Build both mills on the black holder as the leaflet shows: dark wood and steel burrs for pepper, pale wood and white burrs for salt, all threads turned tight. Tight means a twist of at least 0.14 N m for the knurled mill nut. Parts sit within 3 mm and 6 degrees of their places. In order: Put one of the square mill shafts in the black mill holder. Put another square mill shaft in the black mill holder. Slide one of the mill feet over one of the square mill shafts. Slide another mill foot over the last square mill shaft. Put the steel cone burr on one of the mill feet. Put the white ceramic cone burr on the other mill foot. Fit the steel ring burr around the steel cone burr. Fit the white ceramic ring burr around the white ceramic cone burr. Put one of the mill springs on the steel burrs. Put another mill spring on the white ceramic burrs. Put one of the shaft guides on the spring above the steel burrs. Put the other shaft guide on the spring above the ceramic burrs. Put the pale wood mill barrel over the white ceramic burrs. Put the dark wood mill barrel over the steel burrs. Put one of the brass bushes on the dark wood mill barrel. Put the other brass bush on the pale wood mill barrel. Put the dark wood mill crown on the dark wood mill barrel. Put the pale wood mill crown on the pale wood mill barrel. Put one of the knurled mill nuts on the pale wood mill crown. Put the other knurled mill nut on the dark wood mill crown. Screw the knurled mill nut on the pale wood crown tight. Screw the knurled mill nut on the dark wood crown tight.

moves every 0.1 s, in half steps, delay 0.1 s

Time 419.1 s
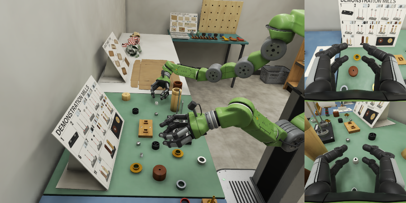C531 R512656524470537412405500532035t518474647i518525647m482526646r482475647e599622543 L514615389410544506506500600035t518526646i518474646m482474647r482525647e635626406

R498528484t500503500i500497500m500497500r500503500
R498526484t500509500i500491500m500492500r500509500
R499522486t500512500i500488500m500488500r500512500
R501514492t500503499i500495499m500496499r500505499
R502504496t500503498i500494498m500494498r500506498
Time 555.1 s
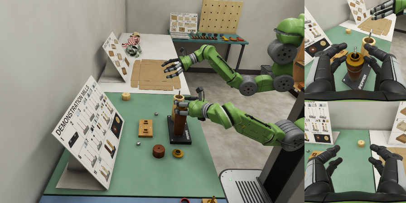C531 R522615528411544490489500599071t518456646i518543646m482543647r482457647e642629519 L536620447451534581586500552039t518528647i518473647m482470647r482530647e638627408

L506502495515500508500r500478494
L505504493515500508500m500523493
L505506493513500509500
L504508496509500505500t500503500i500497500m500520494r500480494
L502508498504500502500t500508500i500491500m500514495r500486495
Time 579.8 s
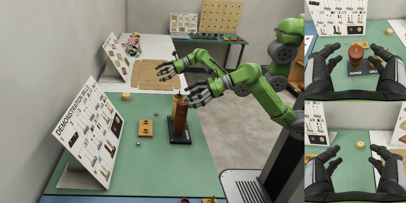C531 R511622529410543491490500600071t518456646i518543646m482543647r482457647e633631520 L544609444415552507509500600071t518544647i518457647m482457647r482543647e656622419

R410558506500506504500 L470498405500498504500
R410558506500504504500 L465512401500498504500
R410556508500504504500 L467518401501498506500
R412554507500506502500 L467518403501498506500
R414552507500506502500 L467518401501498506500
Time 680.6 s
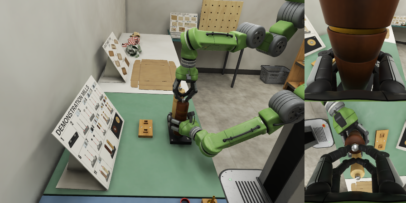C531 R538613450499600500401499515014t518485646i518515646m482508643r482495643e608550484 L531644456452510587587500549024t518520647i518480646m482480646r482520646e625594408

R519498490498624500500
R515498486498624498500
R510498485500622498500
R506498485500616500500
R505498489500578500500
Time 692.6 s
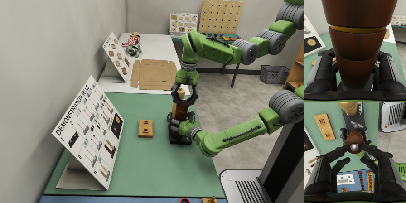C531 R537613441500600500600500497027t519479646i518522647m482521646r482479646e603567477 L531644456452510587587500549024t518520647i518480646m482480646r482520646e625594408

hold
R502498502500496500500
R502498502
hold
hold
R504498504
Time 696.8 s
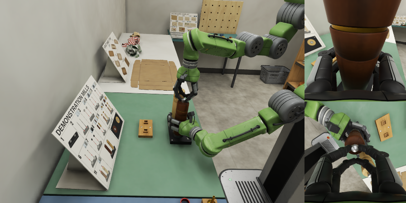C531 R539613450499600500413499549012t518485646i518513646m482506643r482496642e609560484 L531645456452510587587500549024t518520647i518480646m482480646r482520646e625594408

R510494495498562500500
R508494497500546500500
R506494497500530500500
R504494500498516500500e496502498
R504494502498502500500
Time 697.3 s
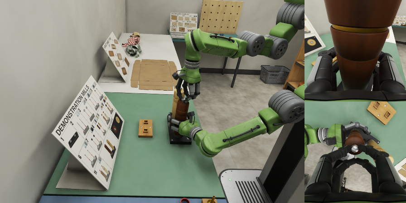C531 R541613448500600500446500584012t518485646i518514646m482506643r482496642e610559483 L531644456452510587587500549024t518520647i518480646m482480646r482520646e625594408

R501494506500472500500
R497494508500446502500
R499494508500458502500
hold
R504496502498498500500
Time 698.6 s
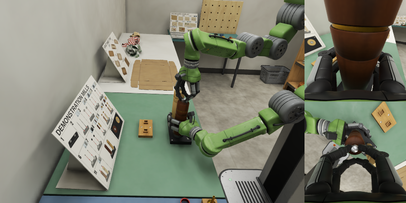C531 R540613449500600500427500568012t519485646i518513646m482506643r482496642e609561483 L531644456452510587587500549024t518520647i518480646m482480646r482520646e626594408

hold
Rt500513494i500481491m500487493r500513493 Lt500506500i500494500m500494500r500506500
Rt500499500i500499500m500499500r500501500 Lt500512500i500489500m500488500r500512500
Ri500501500m500501500r500499500 Lt500516500i500485500m500484500r500516500
Rt500499500i500501500m500501500r500499500 Lt500517500i500483500m500482500r500518500
Rt500499499i500501499m500501499r500499499 Lt500515500i500484500m500484500r500516500
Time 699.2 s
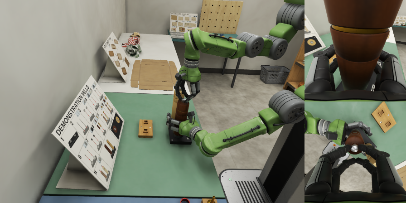C531 R540613449500600500427500568018t519483646i518516647m482508643r482494643e609561483 L531644456452510587587500549050t518534647i518468646m482467646r482533647e626594408

Rt500498500i500501500m500502500r500498500
Rt500495500i500506500m500508502r500490502 Li500494500
Rm500510503r500488503
Rt500498501m500510503r500488503
hold
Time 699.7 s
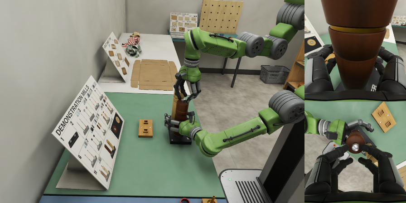C531 R540613449500600499427500568028t519478646i518521647m482517645r482484645e609561483 L531644456452510587587500549076t518546647i518454646m482454646r482546647e625594408

R502488502t500495500i500505500m500509501r500491501
R502470502t500489500i500510500m500513500r500487501
R502448504t500485500i500515500m500516500r500483501
R505434508t500484500i500517500m500518500r500482501
R507428523t500483500i500518500m500518500r500482500
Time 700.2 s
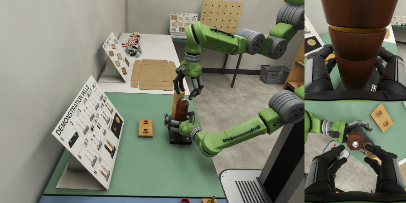C531 R540605449499600499427500568053t519465647i518534647m482534647r482466647e609557483 L531644456452510587587500549076t518546647i518454646m482454646r482546647e625594408

R509434547t500483500i500519500m500518500r500482500e500472520
R510450573t500485500i500516500m500516500r500484500e506494534
R512474595e511508545
R513490607r500495499e515512551
R516496609502500498500e517510550
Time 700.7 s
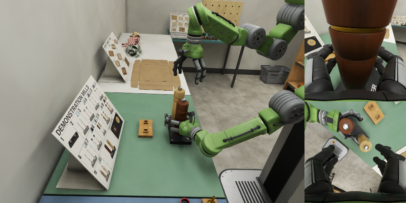C531 R542593466499600499427500568099t519442647i518557647m482557647r482443647e612553490 L531644455452510587587500549076t518546647i518454646m482454646r482546647e625594408

R516496609e517508548 L507496493
R516494609 L516494478e517512492
R515496605 L524492461e531520489
R517498599 L531488448
R513496585 L534484442
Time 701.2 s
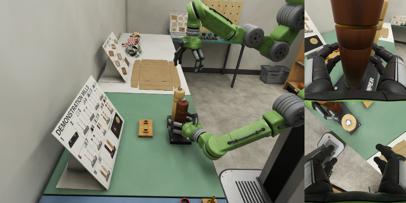C531 R545592493499600499427500568100t519442647i518558647m482558647r482442646e617555503 L534643450451511587587500549076t518546647i518454646m482454646r482546647e629597407

R511496563 L536486440
R506498536 L536486440
R503498514 L534486440
R502500504 L536488440
L534488440
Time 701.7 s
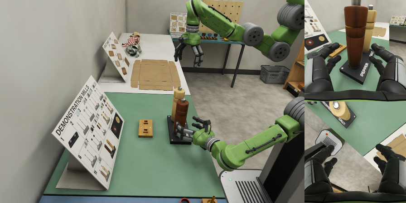C531 R547591505500600499427500568100t519442647i518558647m482558647r482442646e619555509 L543640434451511587587500549076t518546647i518454646m482454646r482546647e638598403

L532488446t500506500i500494500m500494500r500506500
L526488459t500511500i500489500m500489500r500511500
L517492474t500511500i500489500m500489500r500511500
hold
hold
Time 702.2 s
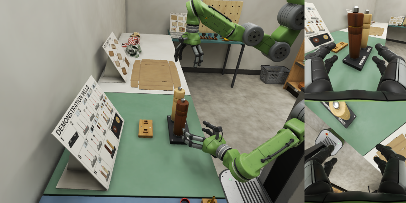C531 R547591504500600500427500568100t519442647i518558647m482558647r482442646e619555509 L550638423451511587587500549098t518557647i518444647m482444647r482556647e642597400

hold
hold
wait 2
R502500500
R502502500
hold
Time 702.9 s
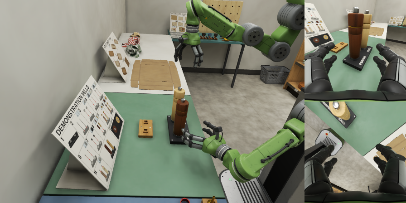C531 R547592504500600500427500568100t519442647i518558647m482558647r482442646e619555509 L550638423452510587587500549100t518558647i518442647m482442647r482558647e642597399

hold
hold
hold
hold
hold
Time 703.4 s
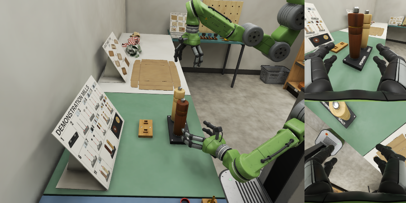C531 R547592504500600500427500568100t519442647i518558647m482558647r482442646e619555509 L550638423452510587587500549100t518558647i518442647m482442647r482558647e642597399

hold
hold
hold
hold
hold
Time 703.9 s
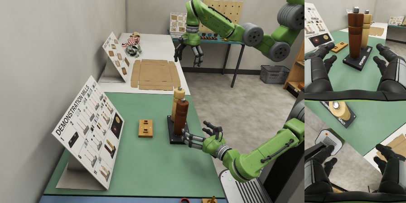C531 R547592504500600500427500568100t519442647i518558647m482558647r482442646e619555509 L550638423452510587587500549100t518558647i518442647m482442647r482558647e642597399

done
